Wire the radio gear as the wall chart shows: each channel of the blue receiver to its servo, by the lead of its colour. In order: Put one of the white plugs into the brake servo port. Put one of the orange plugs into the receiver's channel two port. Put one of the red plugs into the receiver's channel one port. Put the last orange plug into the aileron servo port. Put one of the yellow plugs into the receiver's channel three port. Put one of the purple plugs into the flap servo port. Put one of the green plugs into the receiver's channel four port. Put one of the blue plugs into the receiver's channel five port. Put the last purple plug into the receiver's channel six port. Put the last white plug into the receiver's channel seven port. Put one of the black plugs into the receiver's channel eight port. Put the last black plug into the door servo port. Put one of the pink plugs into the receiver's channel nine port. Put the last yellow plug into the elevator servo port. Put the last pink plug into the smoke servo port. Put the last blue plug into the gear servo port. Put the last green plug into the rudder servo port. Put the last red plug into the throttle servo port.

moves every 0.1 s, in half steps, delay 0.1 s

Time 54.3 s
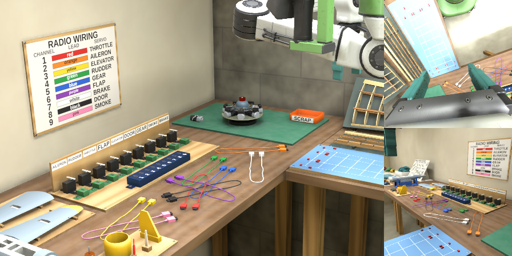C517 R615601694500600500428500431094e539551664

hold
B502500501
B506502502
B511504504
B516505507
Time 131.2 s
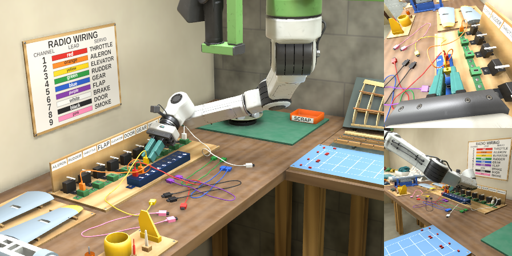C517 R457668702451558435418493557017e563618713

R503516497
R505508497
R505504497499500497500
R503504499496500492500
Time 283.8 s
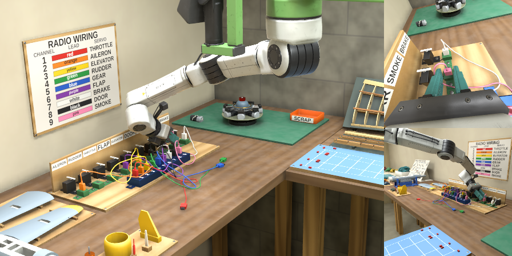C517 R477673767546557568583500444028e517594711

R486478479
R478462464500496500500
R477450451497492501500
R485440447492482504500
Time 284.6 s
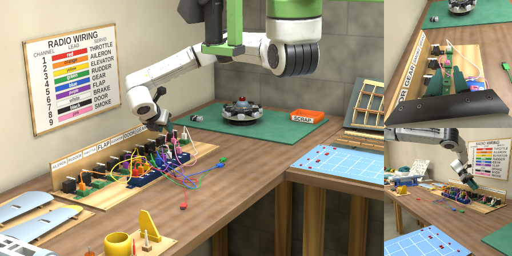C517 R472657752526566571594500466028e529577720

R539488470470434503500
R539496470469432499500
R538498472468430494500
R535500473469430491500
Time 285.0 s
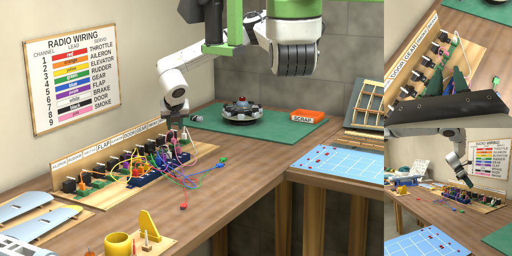C517 R481653744489582556598499521028e562564727

R535502475470432489500
R533504475471432485500
R532502478474430482500
R532502478477430478500
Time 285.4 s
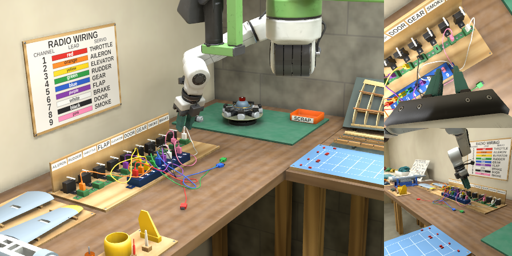C517 R488654739477592531579499561028e574560726

R534502477480430477500
R534504477485432474500
R534506477488432471500
R534506473492432470500
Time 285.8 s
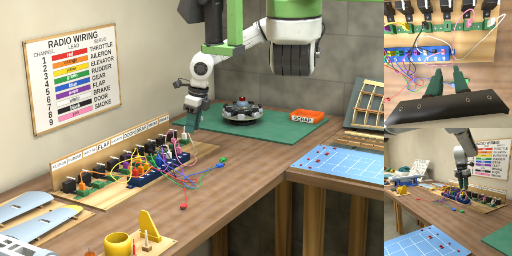C517 R496654734485599507538499592028e578560725

R535508473497432470500
R535512473499432468500
R535516475503432470500
R535522473509432471500
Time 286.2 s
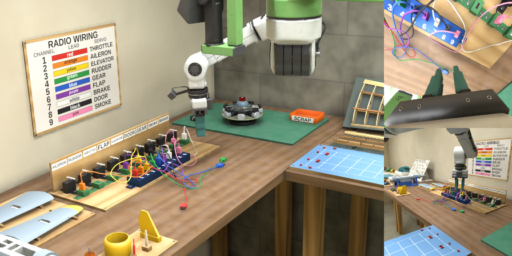C517 R503657728506600501488500599028e572559726

R535528473511436472500
R532532477512446476500
R529532480512456483500
R522528484507470490500
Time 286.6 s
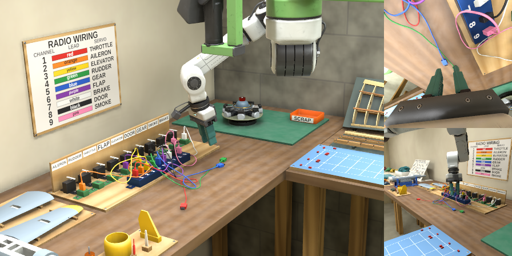C517 R511663723523596515444500583028e562557726

R514520488504482495500
R508510494
hold
hold
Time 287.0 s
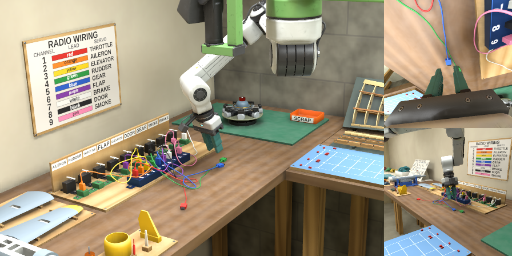C517 R514667720525594523431500572028e559558726

hold
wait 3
R510506507506500494500
R524516518512500487500e483514501
R537528528518500483500e479530502
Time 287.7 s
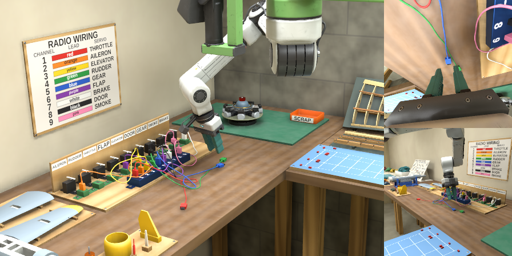C517 R516668722528593526431500573028e558558726

R545536537522500477500e484550504
R539542531519500481500e494568505
R528546519514500488500
R514538509508500494500e502548501
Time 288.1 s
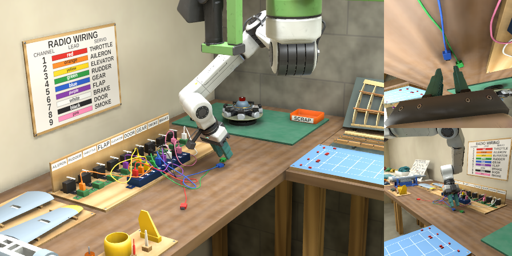C517 R524677728540584537431500573028e556568727

R501528503503500497500e504540499
R497516501e500518500
R493506502
R489504495
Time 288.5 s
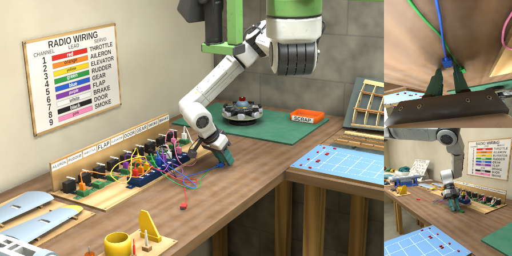C517 R524682729542582539431500573028e555576726

R484500491
R481500486
R482500484
R482498484
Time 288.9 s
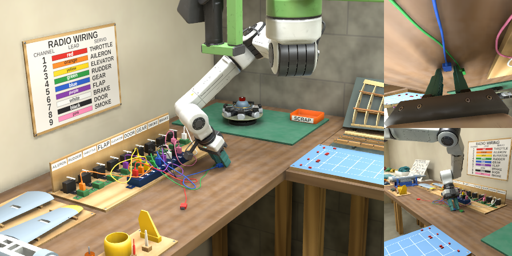C517 R521682727542582539431500573028e552577726

R482498484
R485500489
R492500493
R497500497
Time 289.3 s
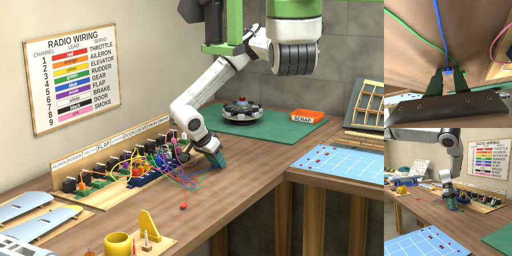C517 R518682724542582539431500573028e549578725

hold
R500500500500500500472
hold
hold
hold
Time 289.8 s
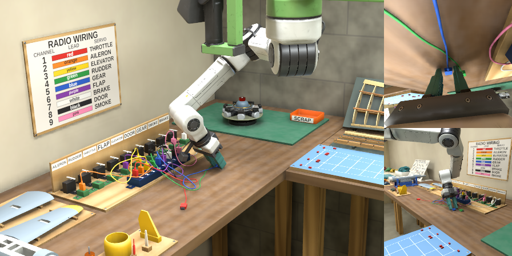C517 R517682724542582539432500573022e548578725

hold
hold
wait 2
R500490500
R500476500500502500500
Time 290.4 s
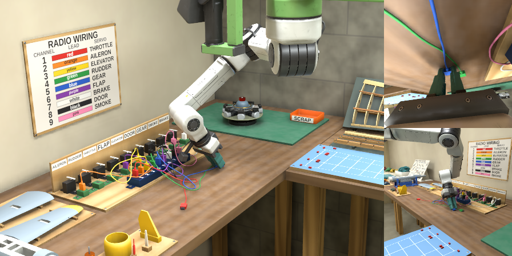C517 R517682724542582539432500573017e548578725

R501458498497510501500
R499444497497520501500
R499428497497536503500
R499422496496552507500
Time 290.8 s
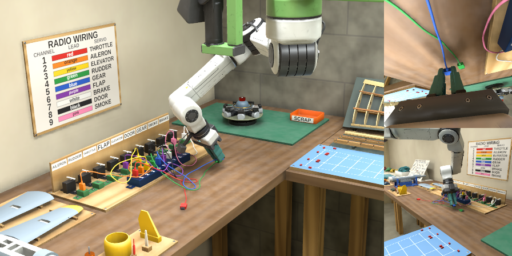C517 R517674724544583535437500578017e550572726

R499428496498570508500
R497440495498584508500e543496503
R498458493497592510500e549512503
R500474494499594510500
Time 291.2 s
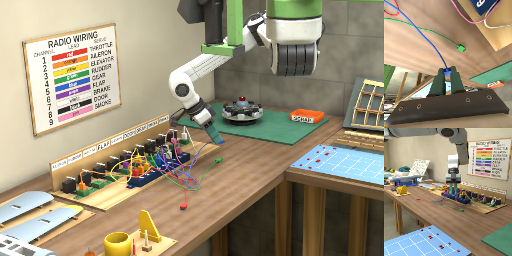C517 R516659723550586510482499598017e558567727

R499484496501596509500
R497488495503596509500
R497488495506596508500
R499488496506596506500
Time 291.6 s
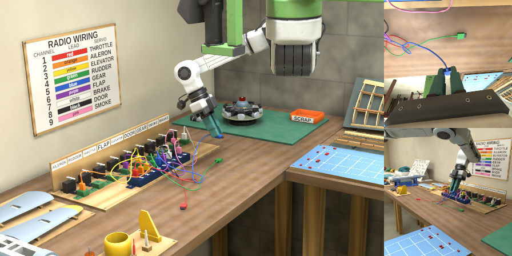C517 R516654721538590477551500586017e570571727

R499488496506596506500
R497486495509594505500
R489490501515588505500
R476494511522580503500
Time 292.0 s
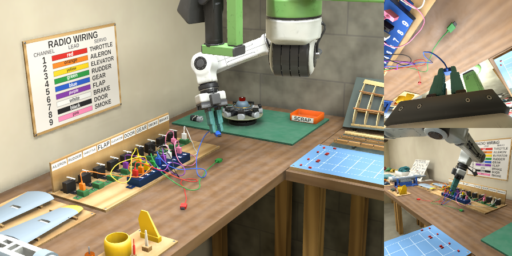C517 R516652720512593464595500530017e585572724

R459496525534566500500e504470499
R443500535544554495500e457456510
R427506546554540489500e407444517
R417510558562532483500e361444516
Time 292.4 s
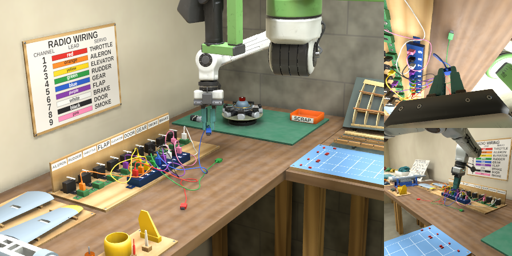C517 R507651725498599485598499479017e586565724

R410508562563528478500e331458506
R407508563565526474500
R410512562564524470500
R415516559562522469500
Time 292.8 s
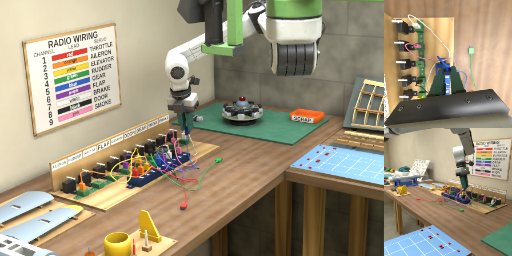C517 R486654740518592534590499456017e541558723

R426526550556518469500
R439536542549514471500e362584438
R458540529539508476500e401592442
R476540518526504483500e434580455
